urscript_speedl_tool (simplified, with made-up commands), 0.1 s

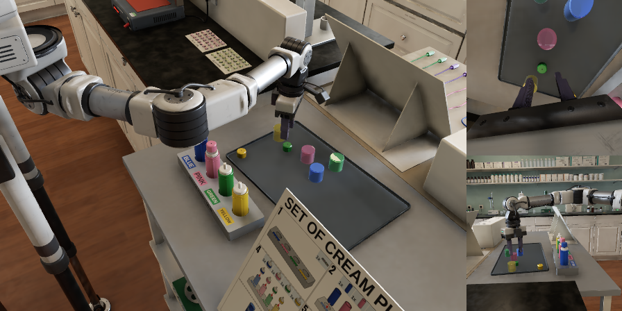R 124 716 888, -2 100 0, -35 -1 -94, 43. Base. Camera 1654, -2 67 74, 100 3 0

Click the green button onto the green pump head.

speedl(in_tool([0.007, -0.010, 0.024, 0.02, 0.04, 0.03]), a=5)
rq_move(156)
set_base([0.000, 0.000, 0.00])
